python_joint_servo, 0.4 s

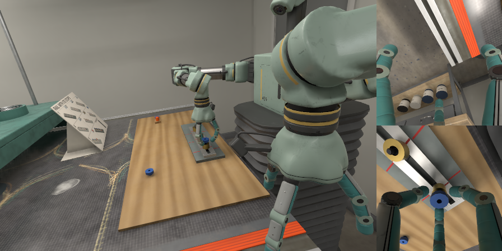R joints 92 25 -91 128 -123 109 139, 357 -68 71, 0 -1 -100, -31 95 -1, 41, tips 0 -29 147, 24 14 146, -24 14 147. L joints -3 112 7 115 -101 101 -95, 345 463 175, 0 0 -100, 0 -100 0, 142, tips 0 82 147, 71 -41 147, -71 -41 147. Torso joints 324. Base. Camera 530 668 436, -14 -92 -36, -98 19 -12
right.servo_j([1.612, 0.443, -1.581, 2.229, -2.147, 1.894, 2.433])
right.gripper.move(0.041)
right.move_thumb(0.000, -0.029, 0.147)
right.move_index(0.024, 0.014, 0.146)
right.move_middle(-0.024, 0.014, 0.147)
left.servo_j([-0.059, 1.947, 0.114, 2.005, -1.755, 1.754, -1.666])
left.gripper.move(0.142)
left.move_thumb(0.000, 0.082, 0.147)
left.move_index(0.071, -0.041, 0.147)
left.move_middle(-0.071, -0.041, 0.147)
torso.move(0.324)
base.move(0.000, 0.000, 0.000)

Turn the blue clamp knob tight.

right.servo_j([1.720, 0.438, -1.704, 2.228, -2.038, 1.724, 1.486])
right.move_thumb(0.000, -0.028, 0.146)
